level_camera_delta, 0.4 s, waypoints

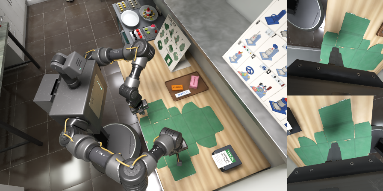R 109 1047 270, 16 98 6, -93 17 -31, 0. L -95 1048 529, 17 98 6, 93 -18 32, 0. Base. Camera 1183, -7 84 54, 100 9 0

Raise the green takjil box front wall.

R500549500 L500550500500500500501
